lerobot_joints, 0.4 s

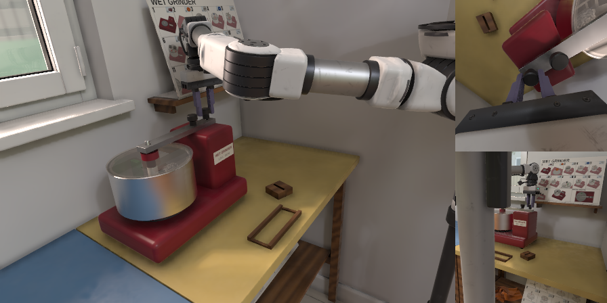R joints -24 99 81 81 83 100 162, 793 -172 271, 0 0 -100, 65 76 0, 29. Torso joints 644. Base. Camera 447 638 498, 31 -87 -38, -95 -30 -8
{"j1.pos": -23.7, "j2.pos": 98.6, "j3.pos": 80.6, "j4.pos": 80.9, "j5.pos": 83.0, "j6.pos": 100.5, "j7.pos": 161.6, "grip.pos": 26, "t1.pos": 644.3, "forward.pos": 0.0, "left.pos": 0.0, "turn_left.pos": 0.0}

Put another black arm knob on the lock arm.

{"j1.pos": -23.7, "j2.pos": 98.6, "j3.pos": 80.6, "j4.pos": 81.1, "j5.pos": 82.9, "j6.pos": 100.4, "j7.pos": 161.4, "grip.pos": 35, "t1.pos": 644.3, "forward.pos": 0.0, "left.pos": 0.0, "turn_left.pos": 0.0}
